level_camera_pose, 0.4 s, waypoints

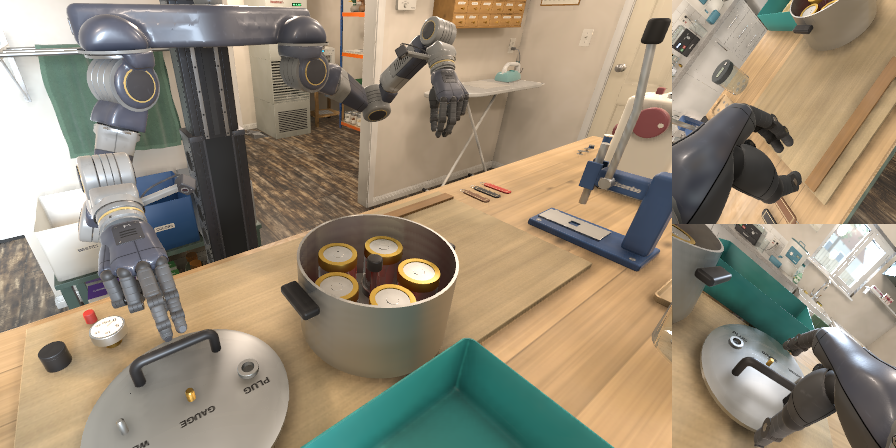R -229 354 360, 23 91 -34, 51 -41 -76, 96, tips 15 -12 123, 24 106 124, 6 106 125, -10 40 66, -21 39 60. L 258 244 898, 0 100 1, -16 -1 99, 31, tips 15 -24 124, 24 -70 126, 6 -70 126, -10 -40 66, -21 -39 60. Base. Camera 450, 0 50 86, 100 0 0
R443589340523591466551459424096t500500500i500500500m500500500r500500500l500500500 L565561474500600501484499599031t500500500i500500500m500500500r500500500l500500500 B500500500

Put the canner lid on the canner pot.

R443596337522591466551459424096t500499500r500500499l500501500 L565561474500600501484499599032t500499500r500500499l499500499
